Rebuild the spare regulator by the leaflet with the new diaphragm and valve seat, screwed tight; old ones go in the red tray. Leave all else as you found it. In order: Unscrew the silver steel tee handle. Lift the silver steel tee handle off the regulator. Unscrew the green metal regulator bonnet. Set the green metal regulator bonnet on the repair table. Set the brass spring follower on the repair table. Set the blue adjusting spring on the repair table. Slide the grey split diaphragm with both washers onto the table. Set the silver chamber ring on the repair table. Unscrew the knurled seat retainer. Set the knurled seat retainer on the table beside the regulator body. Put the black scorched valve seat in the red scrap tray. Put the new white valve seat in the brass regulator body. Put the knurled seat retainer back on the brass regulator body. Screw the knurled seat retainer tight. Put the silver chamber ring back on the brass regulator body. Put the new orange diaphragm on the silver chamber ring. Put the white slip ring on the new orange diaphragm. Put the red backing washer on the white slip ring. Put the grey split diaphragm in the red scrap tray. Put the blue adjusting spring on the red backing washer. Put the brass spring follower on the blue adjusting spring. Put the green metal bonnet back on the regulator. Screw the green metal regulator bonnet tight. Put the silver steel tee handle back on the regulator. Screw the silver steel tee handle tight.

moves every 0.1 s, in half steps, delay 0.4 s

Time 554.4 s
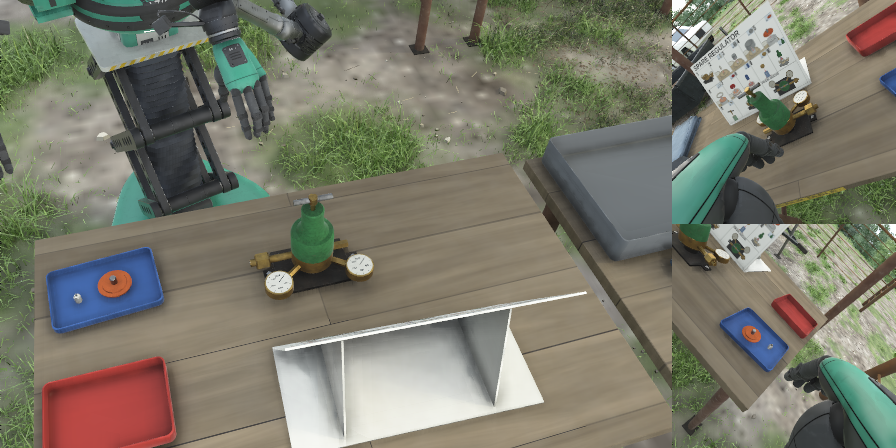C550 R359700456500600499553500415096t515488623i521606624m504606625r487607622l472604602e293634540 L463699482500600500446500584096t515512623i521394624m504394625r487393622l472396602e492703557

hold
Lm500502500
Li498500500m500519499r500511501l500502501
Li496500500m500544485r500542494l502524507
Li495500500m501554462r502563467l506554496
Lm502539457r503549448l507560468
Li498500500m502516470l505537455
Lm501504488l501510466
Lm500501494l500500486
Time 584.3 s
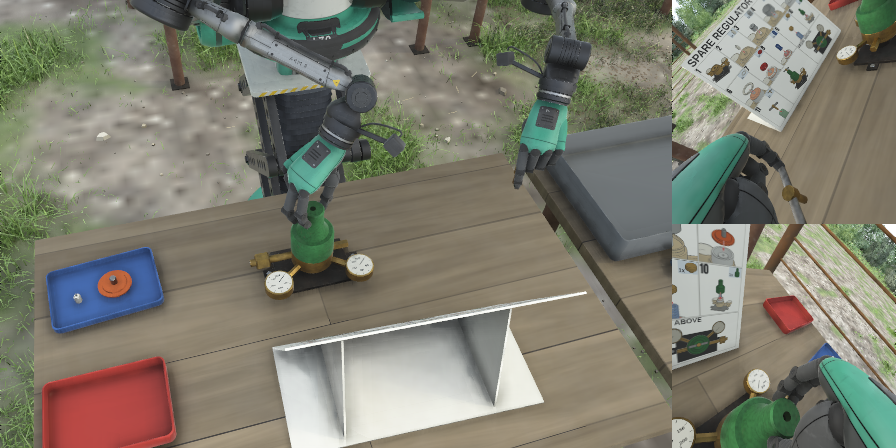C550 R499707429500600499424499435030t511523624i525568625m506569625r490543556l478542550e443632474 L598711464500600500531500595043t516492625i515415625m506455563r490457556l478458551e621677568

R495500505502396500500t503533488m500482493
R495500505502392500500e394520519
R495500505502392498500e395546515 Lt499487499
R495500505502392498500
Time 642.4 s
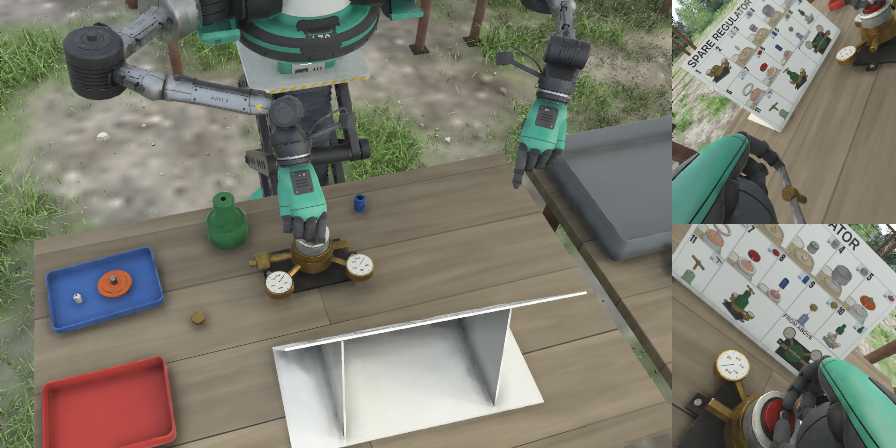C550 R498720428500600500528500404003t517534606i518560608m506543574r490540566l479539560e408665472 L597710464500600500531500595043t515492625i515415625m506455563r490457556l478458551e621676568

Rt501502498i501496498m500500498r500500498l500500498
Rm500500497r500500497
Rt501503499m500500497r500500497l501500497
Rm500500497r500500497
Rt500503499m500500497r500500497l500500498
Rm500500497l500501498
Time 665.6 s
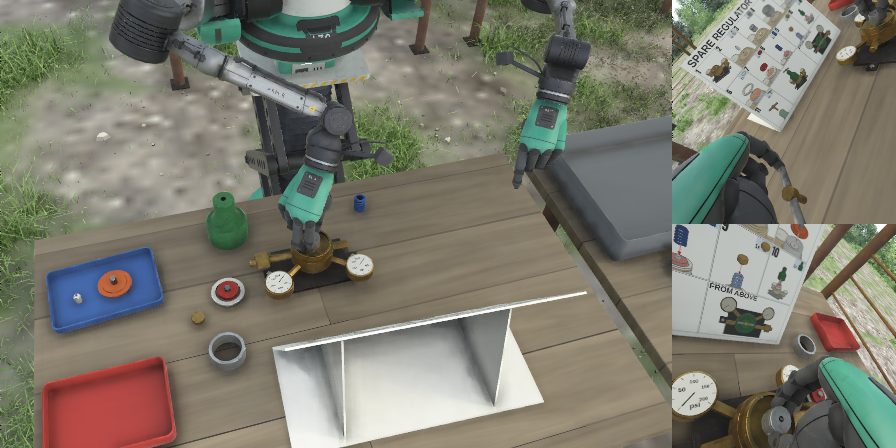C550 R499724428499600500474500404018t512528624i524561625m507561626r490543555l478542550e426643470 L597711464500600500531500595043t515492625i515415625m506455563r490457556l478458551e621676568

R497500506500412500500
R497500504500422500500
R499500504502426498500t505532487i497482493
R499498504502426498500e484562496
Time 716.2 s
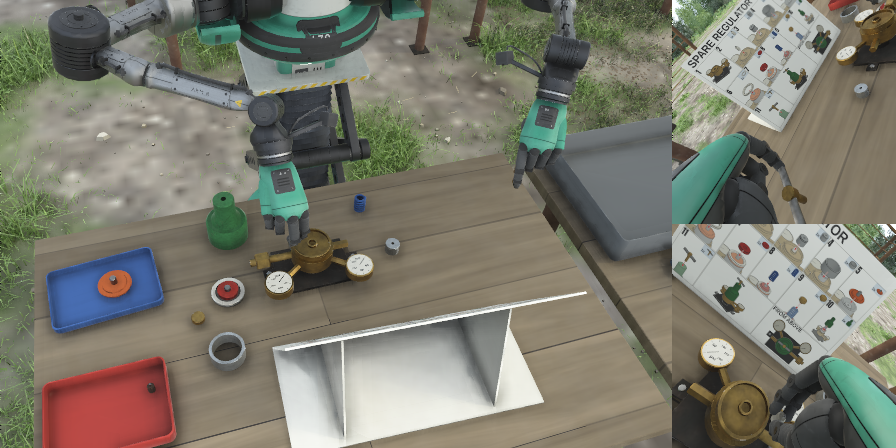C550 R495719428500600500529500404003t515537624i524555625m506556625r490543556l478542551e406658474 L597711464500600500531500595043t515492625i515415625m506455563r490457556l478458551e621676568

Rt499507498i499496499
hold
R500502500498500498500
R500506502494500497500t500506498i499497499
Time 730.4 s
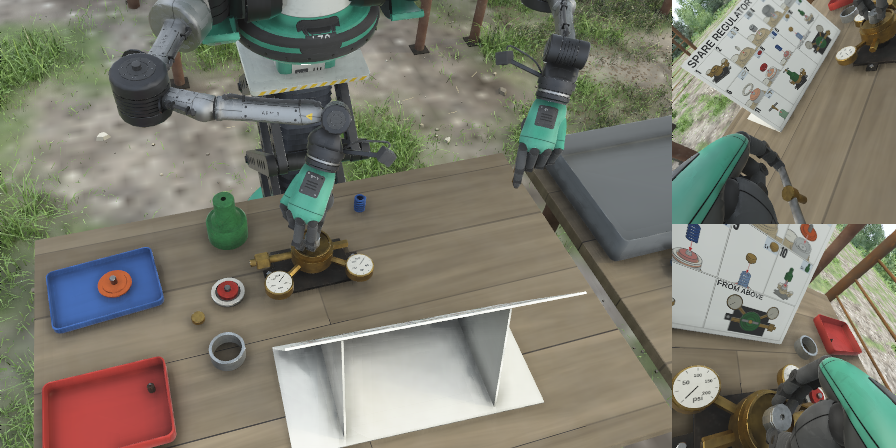C550 R499724429496600503443500418019t515530625i524564625m506564624r490543556l478542551e434675464 L597710464500600500531500595043t515492625i515415625m506455563r490457556l478458551e621676568

R498500500497558504500
R498500500500520502500
R498500500
hold
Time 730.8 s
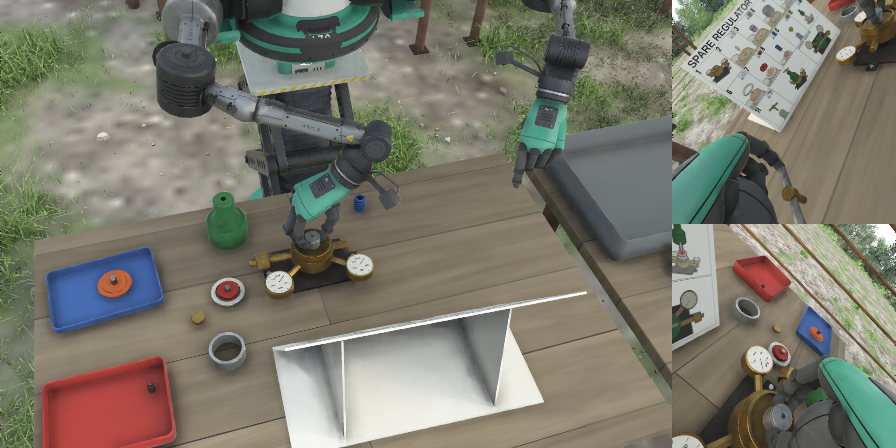C550 R499724429496600503402496480019t516530624i524565625m506564624r490543556l478542551e452662464 L597710464500600500531500595043t515492625i515415625m506455563r490457556l478458551e621676568

R498500500500500500500t501512497i499492498m500496499e502488502
R494500501497496495500t500504499i500498499m500499499e484480502
R492500503493492491500t500499500i500501500m500501500
R492500503497486493500t500499500i500502500
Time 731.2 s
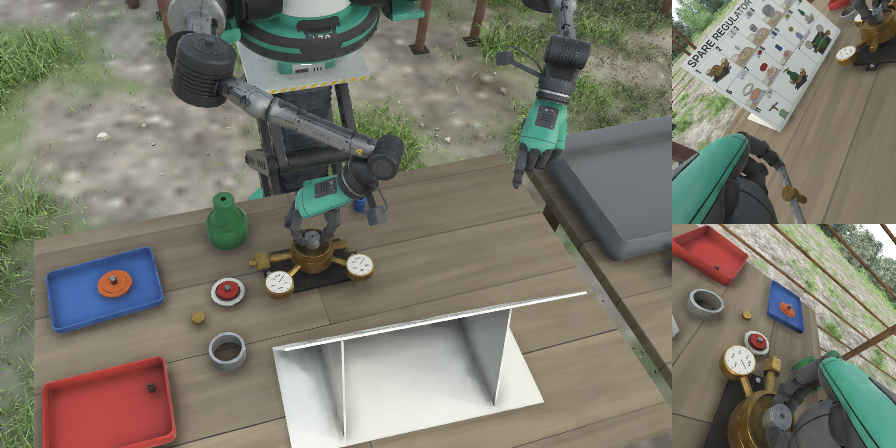C550 R499724429495600503400495497019t516530624i524565625m506564625r490543556l478542551e454662464 L597710464500600500531500595043t515492625i515415625m506455563r490457556l478458551e621676568

R496500501500470498500t500499500i500503500m500503500e480484501
R498500500500432500500t500500499i500503500m500503500
R498498502500398500500t499497499i500504500m500504500r500499502l500499501e439464505
R498496502500384500500r500498504l500498503
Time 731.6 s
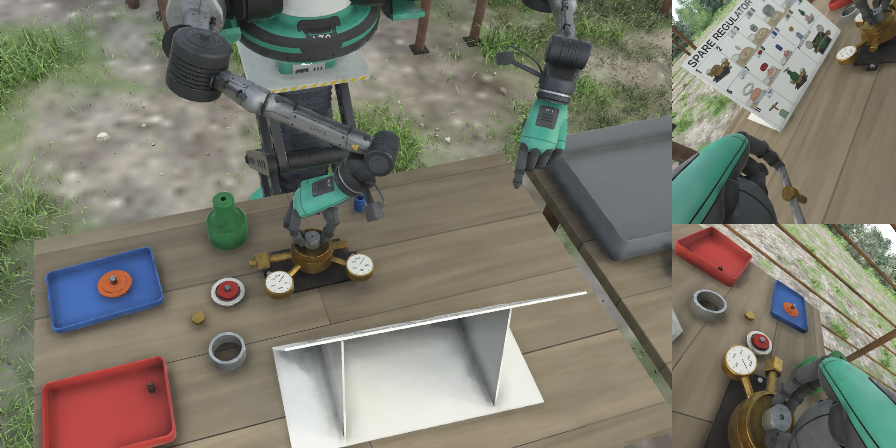C550 R499724429499600500400499493023t516526625i524565625m506564624r490543556l478542551e450658464 L597711464500600500531500595043t515492625i515415625m506455563r490457556l478458551e621676568

R500496502500382500500m500502501r500497505l501498506
R500498502500380500500t499500500r500499506l500499504e402482520
R502498500502380498500m501501500l500500503
R502498502502382498500r500501503e394506531
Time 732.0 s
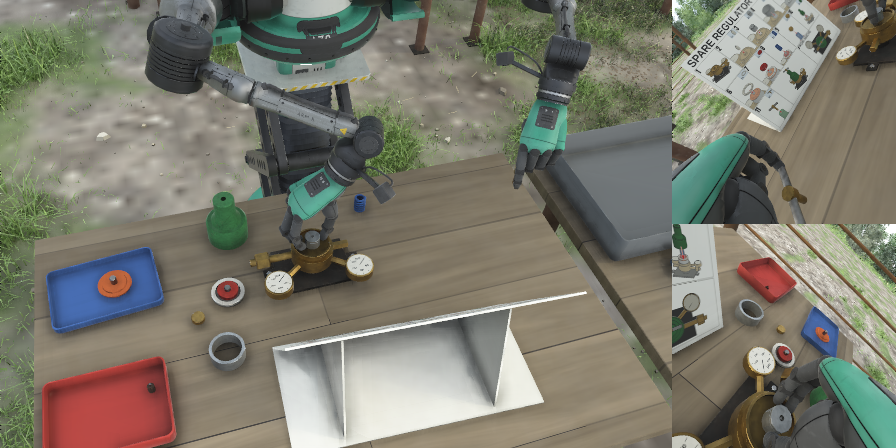C550 R498724429500600500419500441030t516524624i524569625m506568625r490542557l478541552e438652465 L597711464500600500531500595043t515492625i515415625m506455563r490457556l478458551e621676568

R500498502500384498500r500500502l501500502
R498498500498394498500r500500502e420516533
R498498498498406498500
R500496498500414498500r500499501l500499501
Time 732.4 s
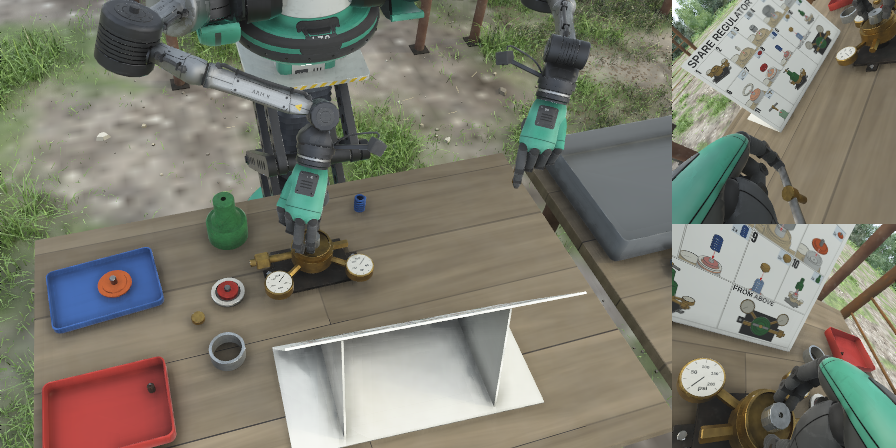C550 R499724429499600501495501400032t515523624i524571625m506570625r490541563l478540557e417651470 L597710464500600500531500595043t515492625i515415625m506455563r490457556l478458551e621676568

R500498498500420498500
R500498498500426498500
R500498498502426498500e497542493
R500498498502420498500e511566483
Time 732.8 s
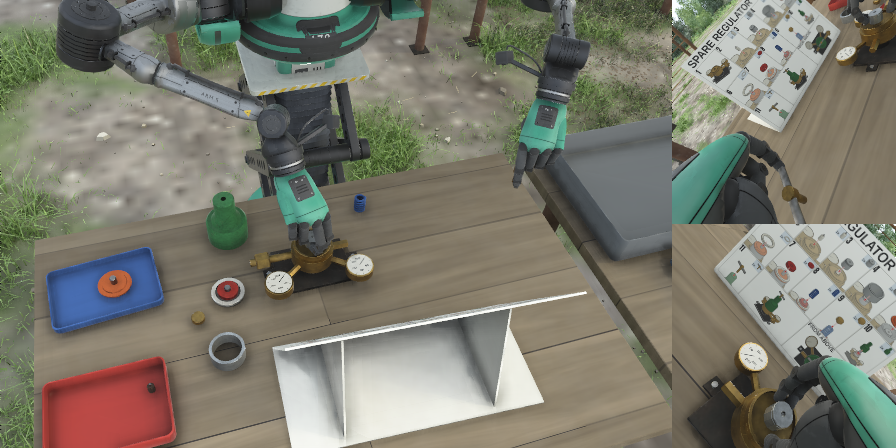C550 R498724429498600500565501424033t515523624i524571625m507570625r490541566l479540559e405654476 L597710464500600500531500595043t515492625i515415625m506455563r490457556l478458551e621675568

R500498498502414498500e521576479
R500500498502406498500
R500502498502392498500
R502498498500384498500
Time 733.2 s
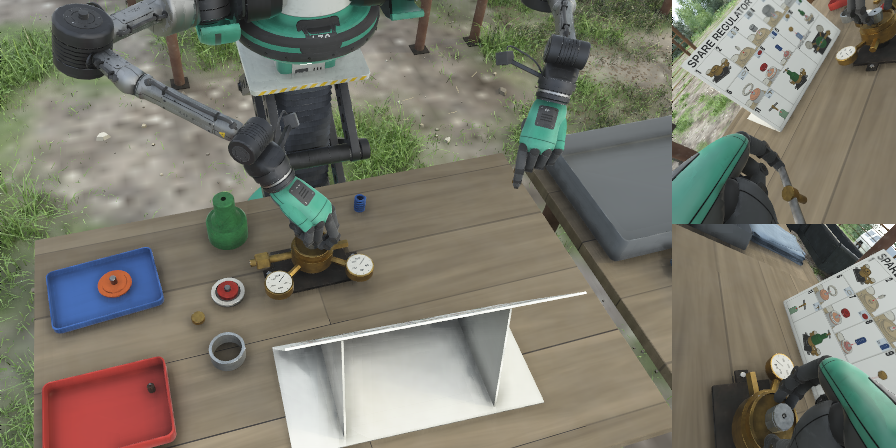C550 R498724429498600500596501471033t515523624i524571625m507570625r490540566l478539559e404663474 L597711464500600500531500595043t515492625i515415625m506455563r490457556l478458551e621676568

R502498500500382500500
R502498500500408500500e595498475
R502498502502454502500
hold
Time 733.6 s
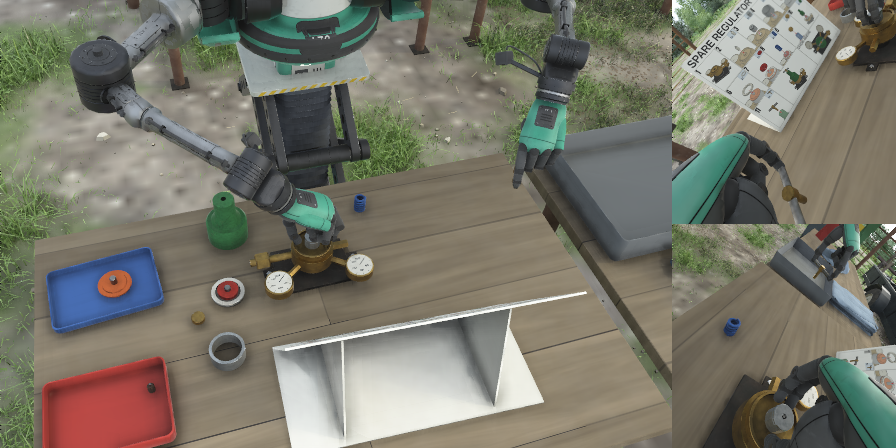C550 R498724429500600500590500544033t515523624i524571625m507570625r490540566l478539559e418673467 L597710464500600500531500595043t515492625i515415625m506455563r490457556l478458551e621676568

R498500500500498502500
hold
hold
R500498500t500505500i500495500m500496500
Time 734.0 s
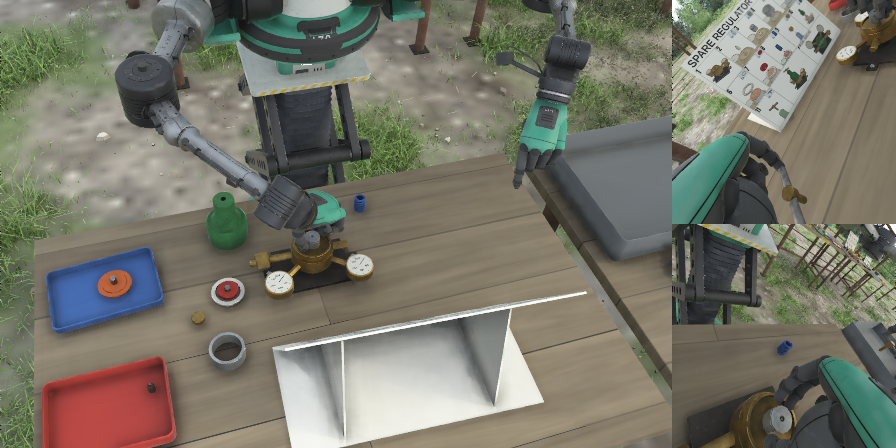C550 R499723429500600500555500583032t515523624i524571625m507570625r490540566l478539559e430673464 L597711464500600500531500595043t515492625i515415625m506455563r490457556l478458551e621676568

hold
Ri500495500m500496500
Rt500499500i500495500m500496500
Ri500495500m500496500
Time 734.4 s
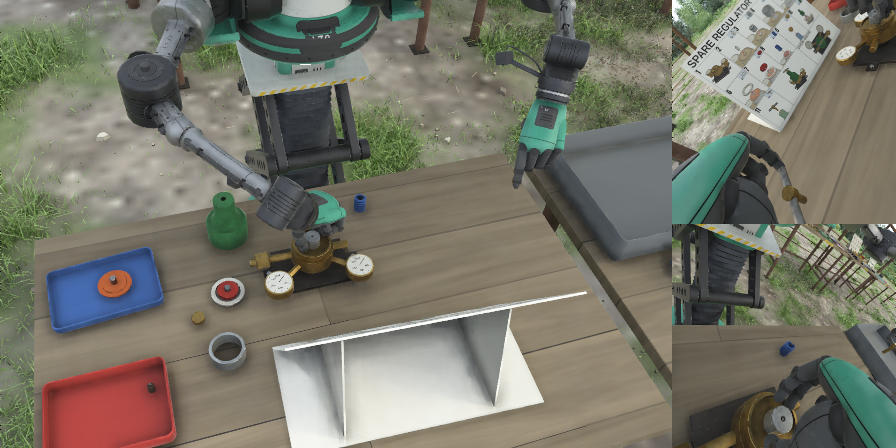C550 R499723429500600500555500584032t515523624i524570625m507570625r490540566l478539559e431673464 L597711464500600500531500595043t515492625i515415625m506455563r490457556l478458551e621676568

Ri500495500m500501500
Rt501506499i499498499m499498499
Rt501513497i499496498m499495498r500500497l501501498
Rt501513497i499495498
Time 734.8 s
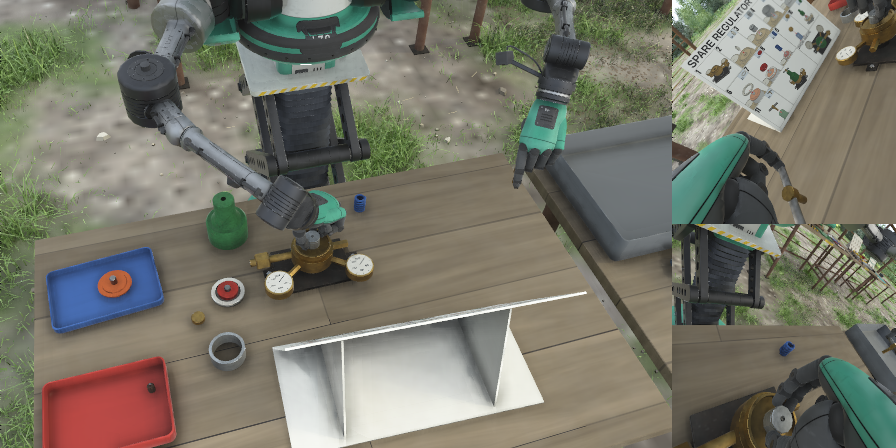C550 R499723429500600500555500583024t515526624i524564626m507566625r490540566l478539559e430673464 L597710464500600500531500595043t515492625i515415625m506455563r490457556l478458551e621676568

Rr500500497l501501497
R500500502500524500500i499493498m500494498r500500497
R500500502498568500500r500500497l500500498
R498500500498600500500r500500497l500500498e401494528
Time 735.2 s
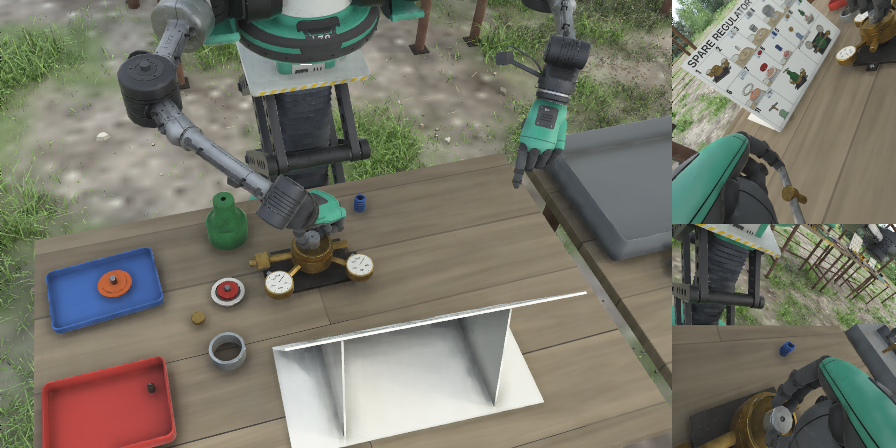C550 R499723429500600500555500583021t515528624i524563625m506565625r490540564l479540558e430673464 L597710464500600500531500595043t515492625i515415625m506455563r490457556l478458551e621676568

R498500500500610500500t502513497m500494498r500500497l500500498
R498500500500608498500t502515496i498492497m500493497l500501498
R498500500498602498500m500492497r500501498l500501498e430476536
R498500502498596500500r500501498l500501498
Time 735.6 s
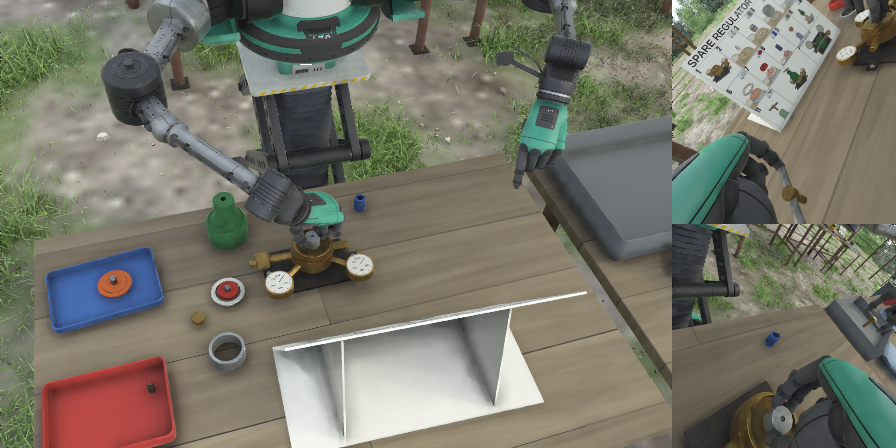C550 R499723429499600500585501553020t514528624i524562625m506564625r490540561l479540555e418672467 L597711464500600500531500595043t515492625i515415625m506455563r490457556l478458551e621676568

R498500502498590500500l500501498
R498500502500586498500r500501499
R496500501500586500500
R498500502500590502500
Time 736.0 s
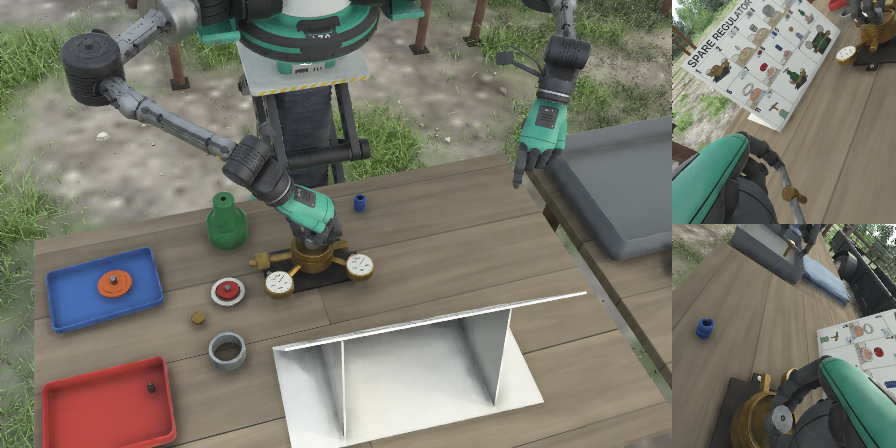C550 R499723429499600500598501480020t514529624i524563625m506565625r490541558l478541552e404668474 L597710464500600500531500595043t515492625i515415625m506455563r490457556l478458551e621675568

R498500502498594502500i499490497m499490496r499501499
R496500501498602502500
R496500499500608502500e572490464
R496500499500610502500
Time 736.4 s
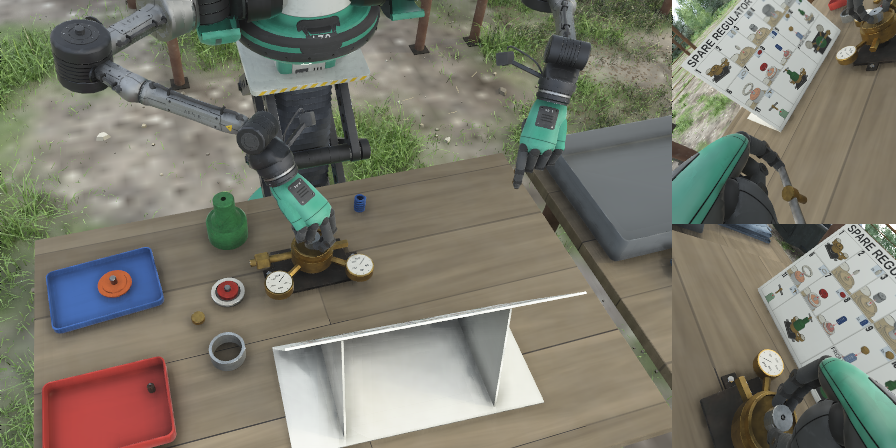C550 R499723429500600501566501425020t514530624i524564625m506566625r490541557l478542551e403664475 L597711464500600500531500595043t515492625i515415625m506455563r490457556l478458551e621675568

R496498501499612504500
R496498501499612504500e603502471
R496500501500610502500t499514496i497490497m500493497r500501500e598494480
R495500503500610502500e598472490
